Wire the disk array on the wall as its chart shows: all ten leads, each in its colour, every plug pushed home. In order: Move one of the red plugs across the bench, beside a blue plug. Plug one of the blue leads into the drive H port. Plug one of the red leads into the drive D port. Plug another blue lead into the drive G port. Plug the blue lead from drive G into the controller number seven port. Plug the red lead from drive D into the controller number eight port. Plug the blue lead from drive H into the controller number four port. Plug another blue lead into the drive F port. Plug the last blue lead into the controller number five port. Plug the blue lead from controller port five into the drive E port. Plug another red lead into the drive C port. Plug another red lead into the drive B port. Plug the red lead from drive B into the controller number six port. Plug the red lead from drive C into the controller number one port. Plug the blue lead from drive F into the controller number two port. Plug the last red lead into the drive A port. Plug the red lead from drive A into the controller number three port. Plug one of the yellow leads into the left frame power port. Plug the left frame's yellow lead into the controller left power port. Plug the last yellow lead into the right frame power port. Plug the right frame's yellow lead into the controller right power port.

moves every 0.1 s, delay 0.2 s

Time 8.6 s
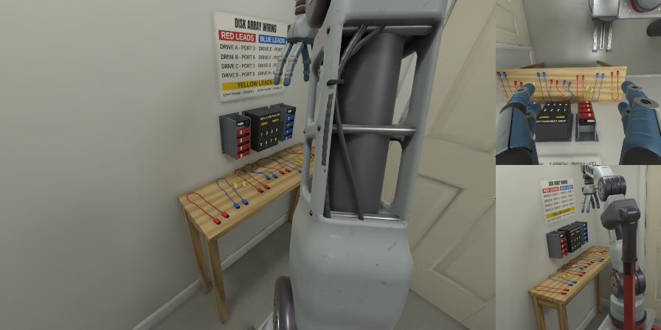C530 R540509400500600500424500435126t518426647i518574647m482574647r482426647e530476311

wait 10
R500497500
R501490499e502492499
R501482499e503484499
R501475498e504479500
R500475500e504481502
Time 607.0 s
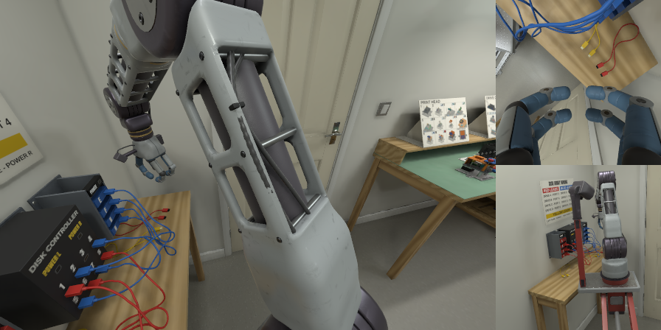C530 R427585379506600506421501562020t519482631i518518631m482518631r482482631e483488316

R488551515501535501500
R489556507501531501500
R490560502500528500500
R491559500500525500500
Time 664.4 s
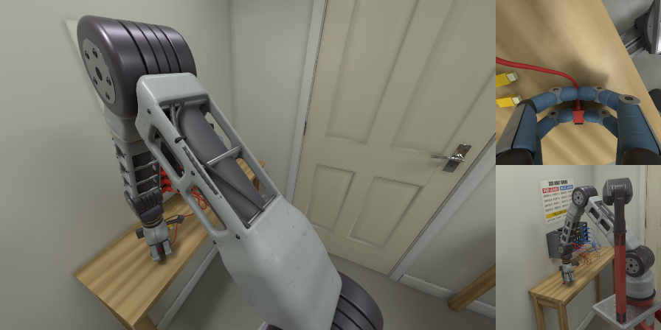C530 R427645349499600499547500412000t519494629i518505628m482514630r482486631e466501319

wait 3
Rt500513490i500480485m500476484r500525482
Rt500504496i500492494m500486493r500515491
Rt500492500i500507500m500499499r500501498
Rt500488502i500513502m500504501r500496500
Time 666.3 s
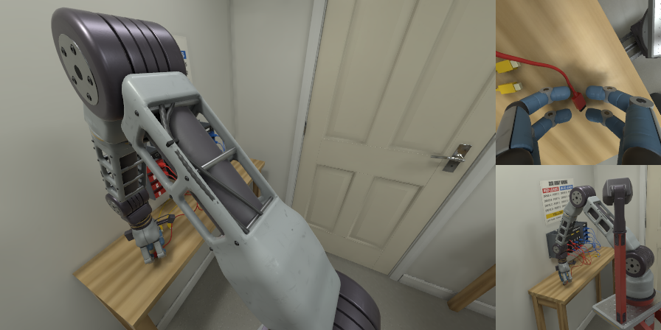C530 R420639345506600504549501413020t519482631i518518631m482518631r482482631e462500312

R490498493
R496500498500499500500
hold
R500500500
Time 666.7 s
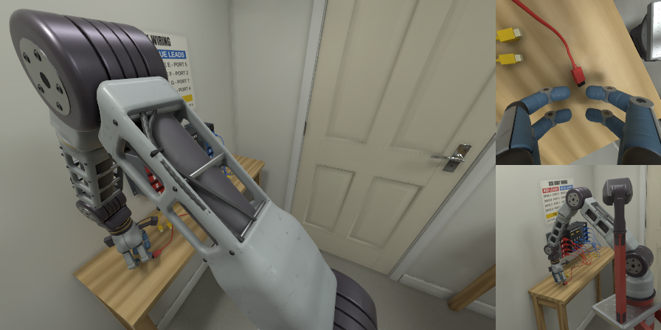C530 R414638341509599506552500415020t519482631i518518631m482518631r482482631e459501309

hold
hold
hold
hold
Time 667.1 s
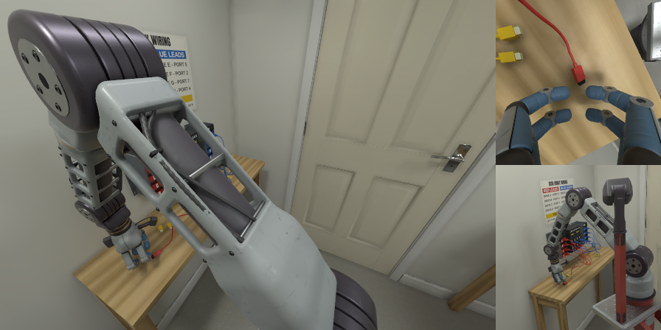C530 R414638341509599506553500415020t519482631i518518631m482518631r482482631e459501309

R506501503503497503500t500503500i500496500m500496500r500504500
R514503507506493505500t500505500i500495500m500495500r500505500
R522503511510490509500t500501500i500498500m500499500r500502500
R525504513511488511500t500504497i500492496m500493496r500507496
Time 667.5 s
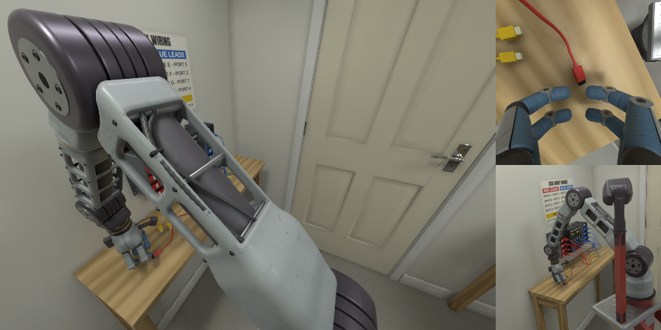C530 R415638342506599509555504417016t519484631i518516631m482516631r482484631e461499309

R522503509509489510500t500501500i500499500m500499500r500501500
R516503506507492507500t500504498i500492496m500492496r500508496
R511503505505494506500t500499502i500502502m500502502r500498502
R508504505504495504500t500499501
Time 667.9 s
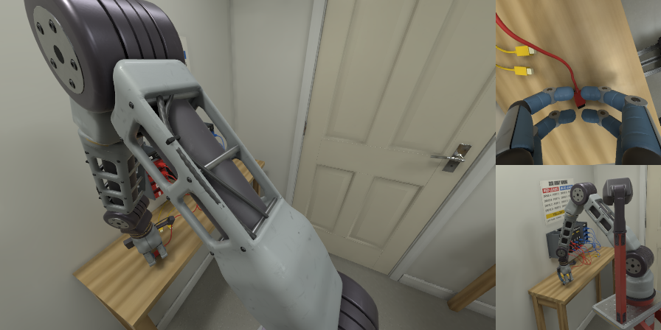C530 R424640347491597522565522428008t519487630i518511629m482511629r482489629e467495310

R504506503502497503500i500504502
R501506501
R499506502500500500500
R498503502500500499500
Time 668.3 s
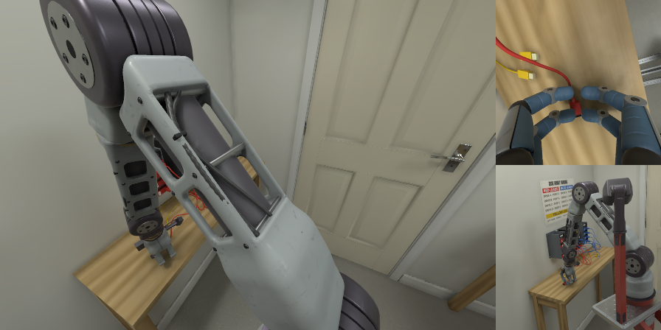C530 R426642348484595525568529432010t519487630i518512631m482513631r482487631e468495312

R498502503499500498500
R498501503498500498500
R498502503497500497500
R498502503496500495500
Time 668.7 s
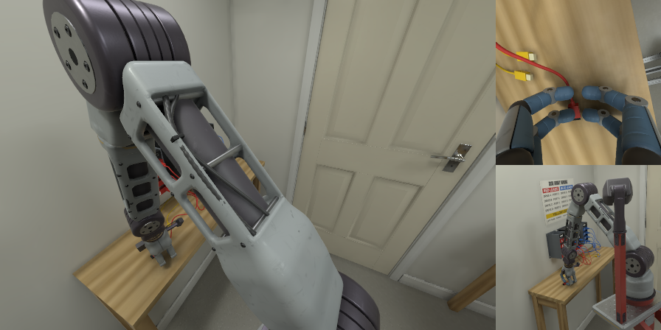C530 R426643349486596524568527432010t519487630i518513630m482513631r482487631e467496313

R497504501495500495500
R497503500495499496500
R498503500496499497500
hold
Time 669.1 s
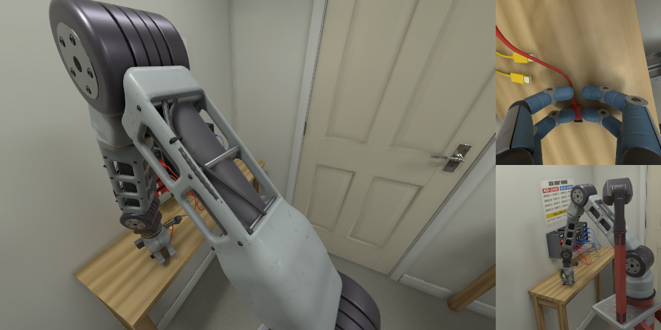C530 R425644350491598518569519431010t519487630i518513630m482513631r482488629e466498314

hold
R501502500500500499500r500498503
hold
Rr500497504
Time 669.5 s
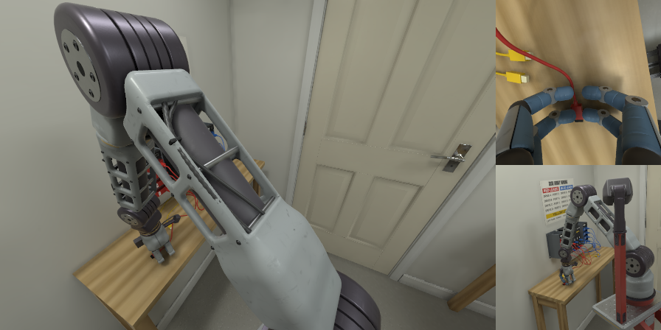C530 R425644350493599516570516431010t519487630i518513630m482513631r482488628e465499315

hold
R500502499r500497505
hold
R500502500r500496505
R500503500
R499504501501501499500
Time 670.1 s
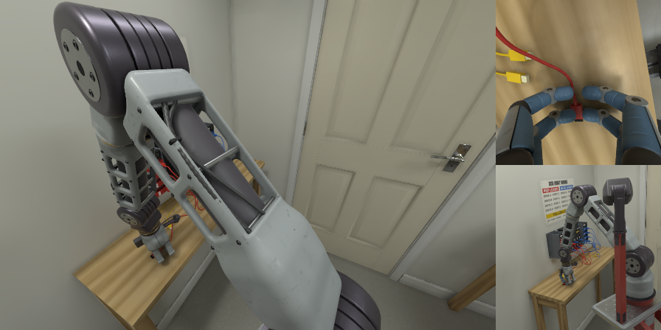C530 R425644350493599515570516431010t519487630i518513630m482513631r482488629e465499315

R498504502501502499500r500495505
R496504502500503499500
R494503503500504500500r500493506
R493503503500504500500m500498499r500492506
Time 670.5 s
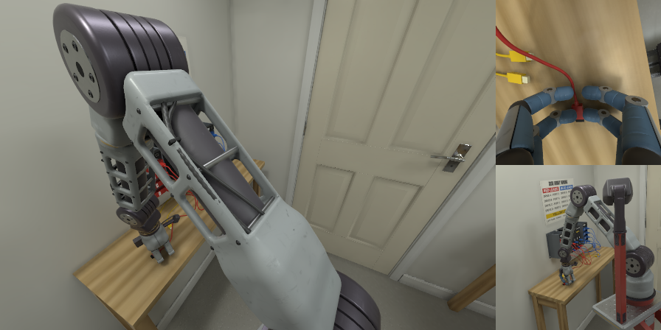C530 R424644350494599516569516429010t519487630i518513630m482514631r482490629e465499315

R494503503501504499500r500491506
R495503504501504499500r500491506
R494503504500504499500m500497499r500491507
R494504504500505499500
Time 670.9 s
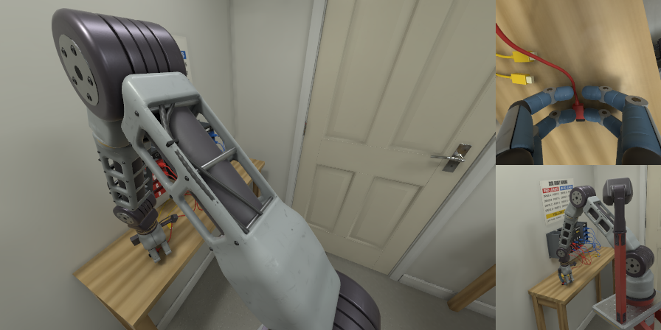C530 R422644351494599516565516425010t519487630i518513630m482515631r482488630e464500315

R494504503501505499500m500496499
R494504504501504499500r500496504
R495500503500504500500m500499499r500504497
R494500503500504500500r500506495
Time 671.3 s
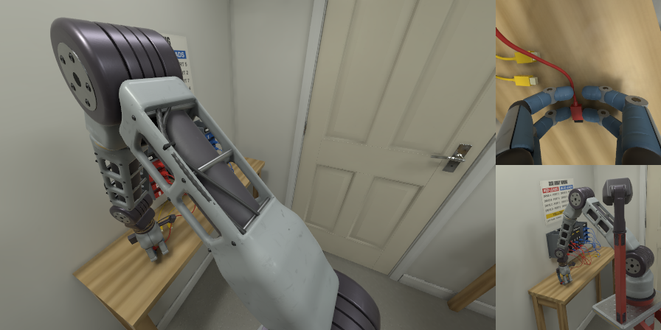C530 R420645353496599517560516422010t519487630i518513630m482512630r482481636e462501315

R495500503500504500500r500506495
R495500503500504500500r500506496
R496500503500503500500r500506497
R497500502500502500500r500506497
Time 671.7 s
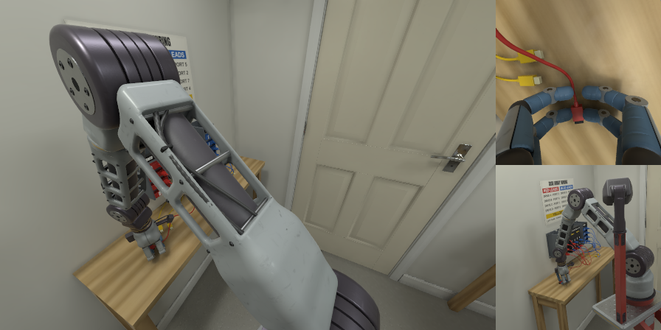C530 R417645354497599517555515418010t519487630i518513630m482514631r482484631e461503316

R499500501
Rm500497499r500506497
Rm500496499
Rr500506497
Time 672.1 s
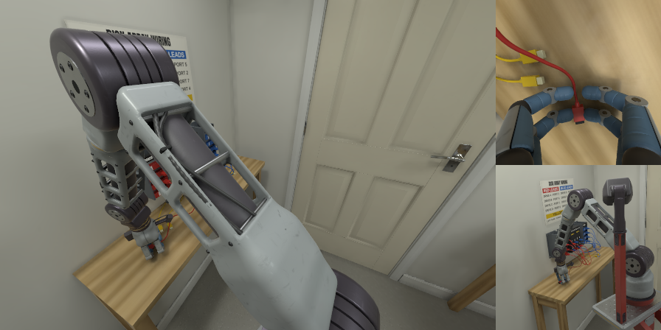C530 R417645355497599516554515417010t519487630i518513630m482515631r482485631e461503316

Rm500495499
R500500500500501499500r500507497
R500500501498501497500
R501500502494501495500m500494498
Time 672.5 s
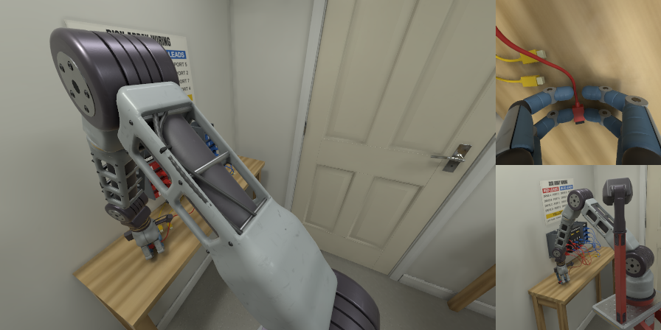C530 R417645355498599516553515417010t519487630i518513630m482515631r482486631e461503316

R502500504491502493500
R502500504489502492500m500493498r500507496
R501501503490502493500r500508496
R501501502493501495500
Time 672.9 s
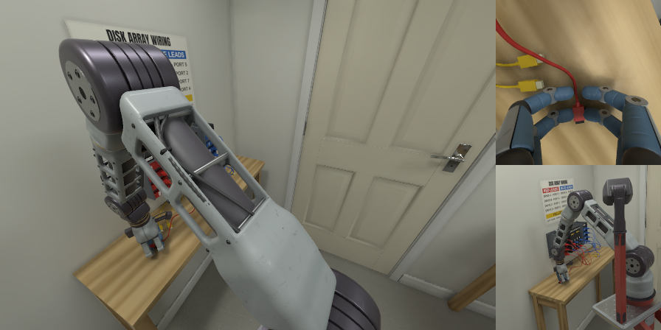C530 R418645355507600505552501415010t519487630i518513630m482515631r482486631e460506319

Rm500493497
Rr500508496
Rm500492496
R500501500
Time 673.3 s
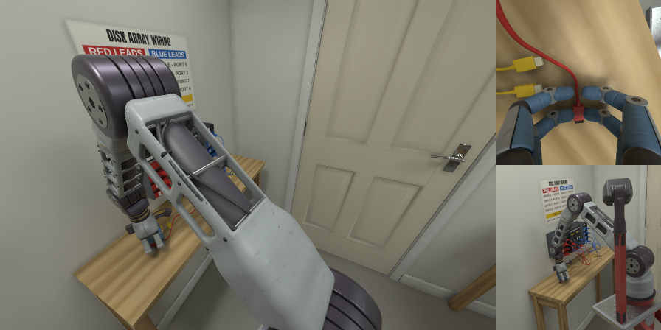C530 R418645356511599499551493414010t519487630i518513630m482515632r482486631e459508321

hold
Rm500492496r500509496
Rt500498500i500503500m500494496r500506496
Rt500494500i500506500m500499496r500502496
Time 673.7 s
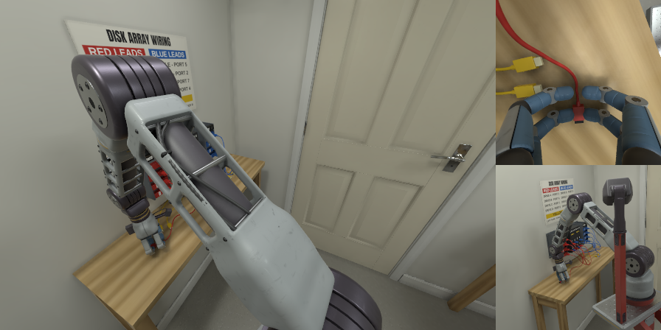C530 R418645356511599499551493414010t519487630i518513630m482514631r482486631e459509321

Ri500506500m500500496r500501496
Rm500500497r500500497
Rm500500499r500499499
Rm500501500r500499500
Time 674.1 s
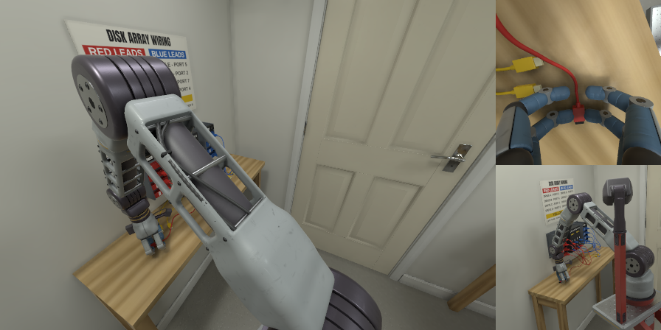C530 R418645356511599499551494414022t519481630i518519631m482516628r482485628e459509322

R500498500r500498501
R500493500501500502500m500502501r500498501
R500488499503499503500m500502502r500497502
R499486499503498504500m500502502
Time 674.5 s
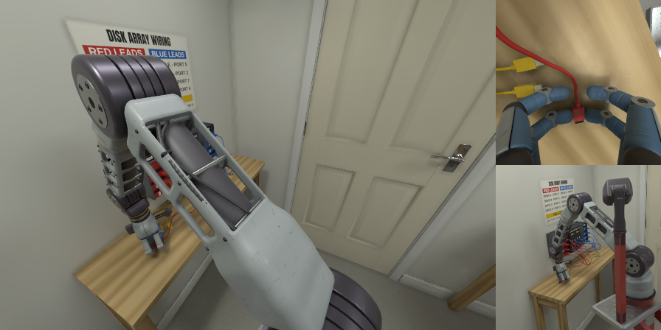C530 R418644356510599500551494414023t519481630i518519631m482517628r482483628e460508321

R499488499503497503500
R500492500m500501501r500499501
hold
hold
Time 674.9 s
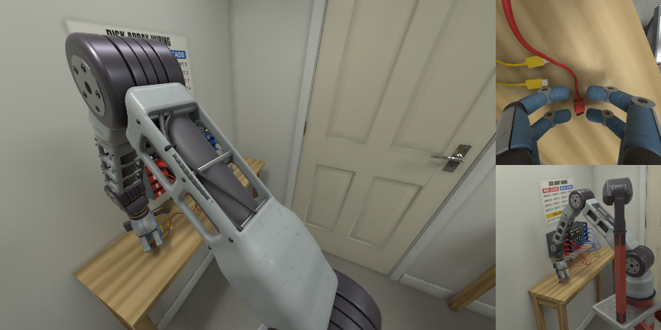C530 R418639355506600504554500416023t519481630i518519631m482519630r482481630e462503318

hold
hold
hold
hold
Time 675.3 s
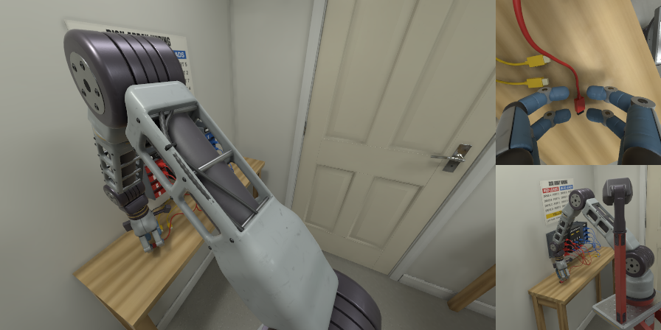C530 R418639355506600504554500416023t519481630i518519631m482519631r482481630e462503318

hold
hold
hold
hold
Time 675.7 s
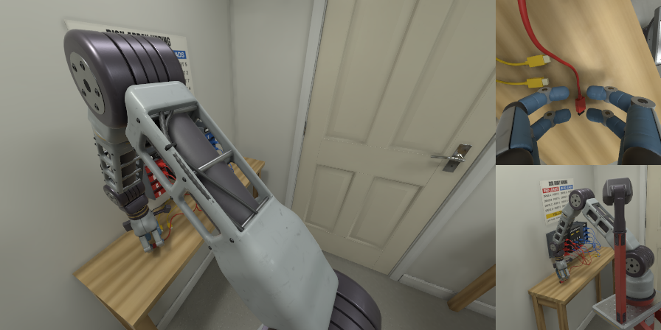C530 R418639355506600504554500416023t519481630i518519631m482519631r482481630e462503318

hold
hold
hold
hold
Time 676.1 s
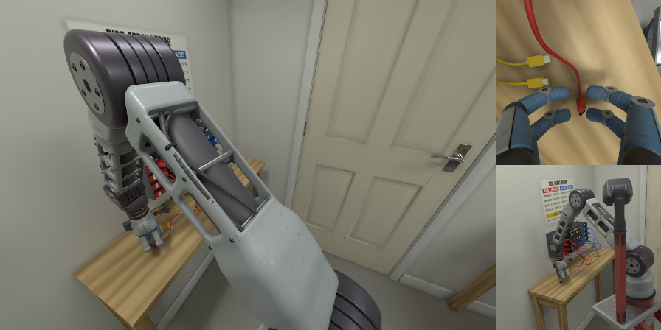C530 R418639355506600504554500416023t519481630i518519631m482519631r482481630e462503318

hold
hold
hold
hold
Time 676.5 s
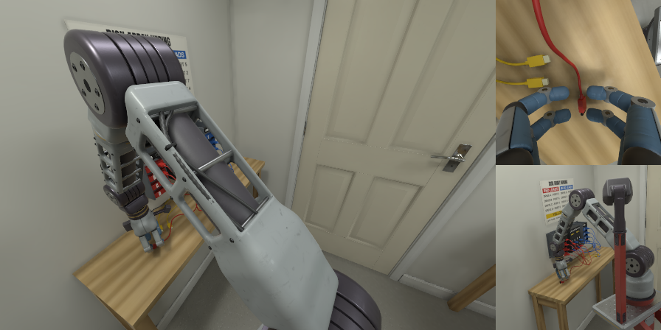C530 R418639355506600504554500416023t519481630i518519631m482519631r482481630e462503318

Rt500503500i500497500m500497500r500503500
Rt500505500i500495500m500495500r500505500
Rt500505500i500495500m500495500r500505500
Ri500495500m500495500r500505500
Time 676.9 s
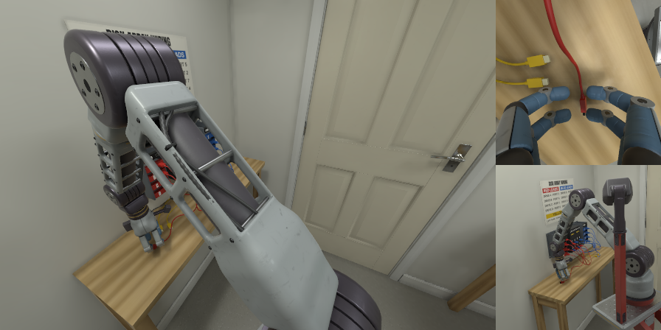C530 R418639355506600504554500416018t519483630i518517631m482517631r482483631e462503318

Rt500503500i500495500m500495500r500505500
Rt500503500i500495500m500495500r500505500
Rt500503500i500495500m500495500r500505500
Rt500504500i500495500m500495500r500505500
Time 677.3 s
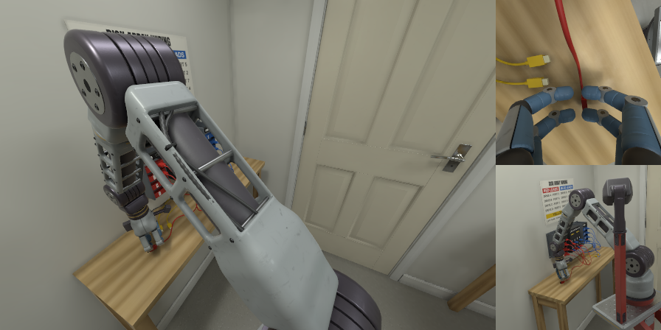C530 R418639355506600504554500416007t519488631i518511631m482511631r482489631e462503318

Rt500504500i500495500m500495500r500505500
Rt500504500i500496500r500504500
R501500499t500504500
R504502498t500501499i500497498m500496498r500504498
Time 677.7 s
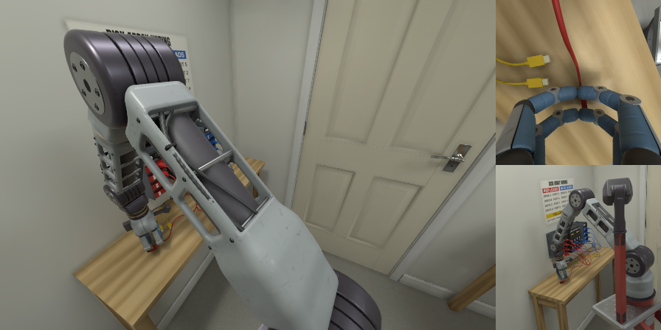C530 R418639355506600504554500416000t519492631i518506631m482507632r482493631e462503318

R506504497500499501500t500502498i500495497m500494497r500505497
R506506497
R504507498
R501506500i500496498
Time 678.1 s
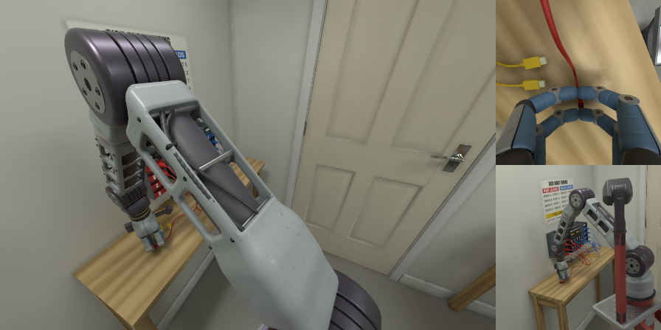C530 R420641354505600504555500416000t519493630i518505631m482506632r482494631e463503318

R499504502m500496498
R498505503m500496498r500504498
R497505504
R497506504t500501499i500497498m500496499r500503499
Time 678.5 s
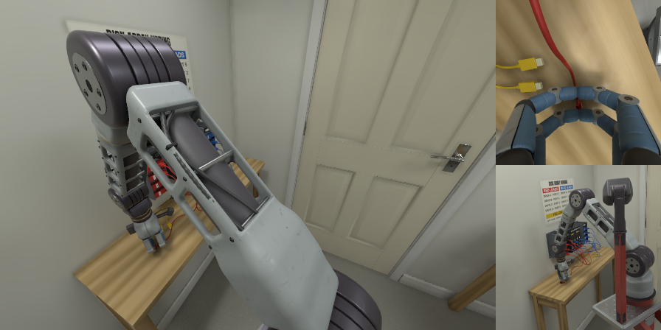C530 R419642355505600504555500416000t519493630i518505631m482506630r482494630e462503319

R498507503
R499508503m500497500
R499509502r500503498
R499509502
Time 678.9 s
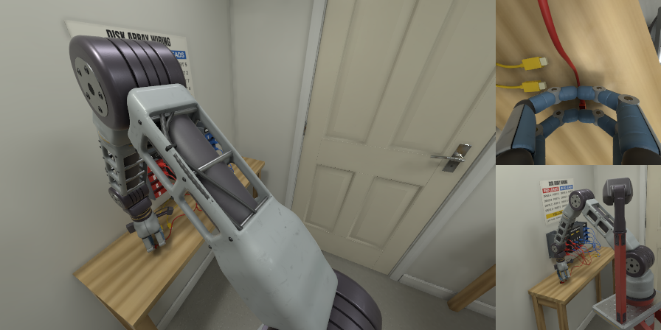C530 R418642356505600504555500417000t519492630i518505630m482505628r482493631e462504320

R500509501
hold
Rm500499503
hold
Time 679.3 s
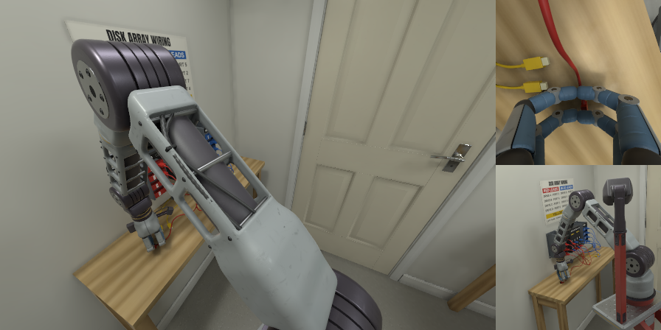C530 R418643357504600503555500417000t519492630i518505630m482505626r482492630e462505320

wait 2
R500505500
R500502500
R500497500t500501499
R498493498i500498498
R491491492501501498500
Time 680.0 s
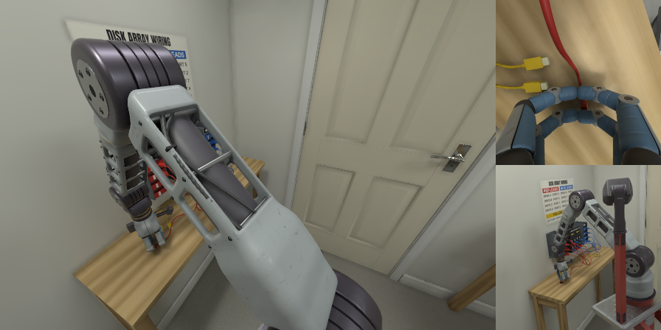C530 R418642356505600503555500416000t519492630i518505630m482505628r482492631e462504320

R484491487501501498500
R479493483501501498500i500498499
R477495481501501498500
R480497484501501499500
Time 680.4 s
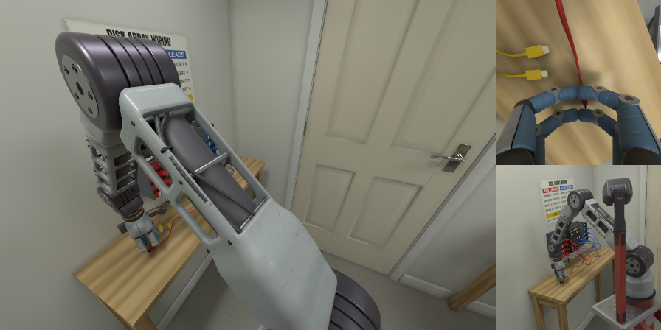C530 R413638352507600505554500416000t519492630i518505630m482506630r482493630e460504316

R487498489501501499500
R494498495r500503498
hold
hold
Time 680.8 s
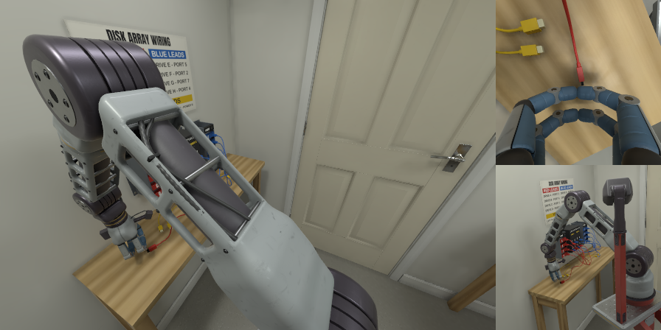C530 R407637347509599506553500415000t519492630i518505630m482506630r482493630e457505312

Rm500498499
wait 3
R507502501502499502500t500501499i500499499m500499499r500502498
R515504503506499505500t500498500i500503500m500504500r500497499
R525505506510498508500t500495500i500508500m500508500r500493500
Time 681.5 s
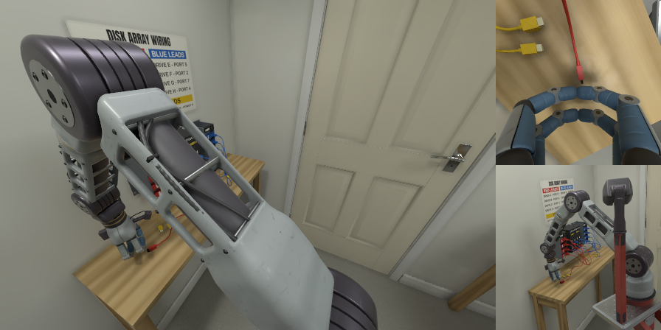C530 R408638347508599507553501415000t519492630i518505630m482506630r482493630e457504312

R531506507512497510500t500494501i500508501m500509501r500492501
R529506505511497510500t500496501m500506501
R522505503509497508500t500499500r500498500
R515505502506498505500i500501500m500500501
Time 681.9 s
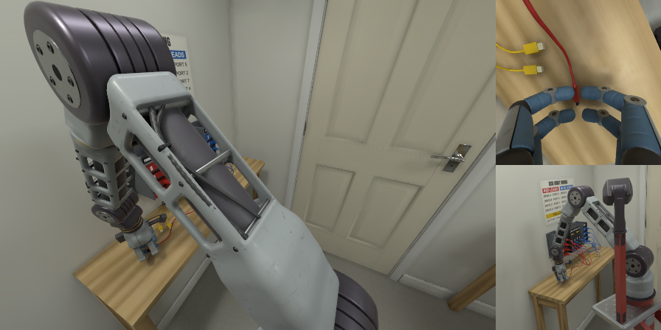C530 R418640350495597522555521419011t519486631i518513631m482514630r482486631e464498311

R510506502503499503500m500499500
R504507502501499501500r500501500
R501505502
R499502502
